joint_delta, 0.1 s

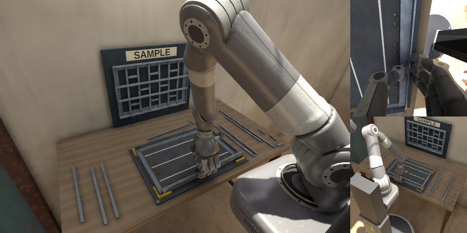R joints -52 44 -45 134 47 43 125, 383 65 51, -15 -1 -99, -99 -6 15, 0, tips 0 -10 175, 30 11 178, 0 10 178, -30 10 178. Torso joints 808. Base. Camera -61 455 680, 75 -40 -53, -45 -89 3

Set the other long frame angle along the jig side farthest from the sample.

R509510512497516492491500t500523488i500487494m500487495r500488495 B500500500
